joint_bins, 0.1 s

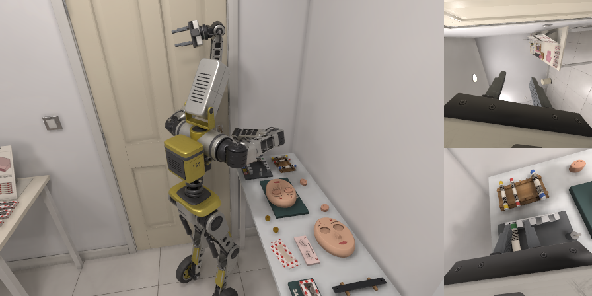R joints 85 3 -106 92 -130 100 128, 481 -25 90, 56 -40 -73, -58 -81 0, 27. L joints 123 -7 -10 58 -147 -103 61, 128 242 785, -81 57 -15, -6 -33 -94, 50. Torso joints 453. Base. Camera -660 -871 960, 60 62 -51, 71 -71 -3

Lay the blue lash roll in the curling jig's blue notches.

130 141 126 135 125 122 123 63 128 128 128 128 128 128 128 116 128 128 128 128
